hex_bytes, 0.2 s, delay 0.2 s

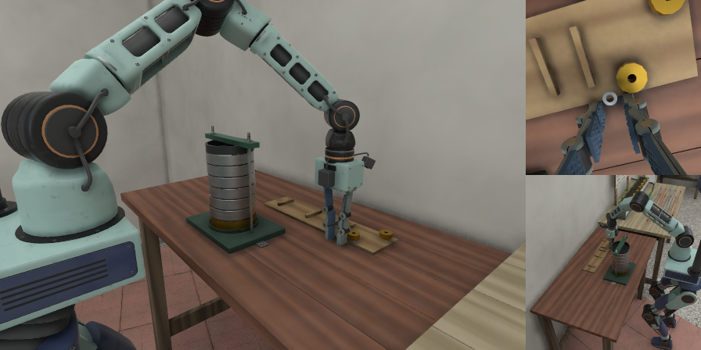R 168 351 714, 0 100 0, 60 0 -80, 23. Base. Camera 373, -1 27 96, 100 2 0

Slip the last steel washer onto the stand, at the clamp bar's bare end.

7FA8007DB800800800EA3800800800
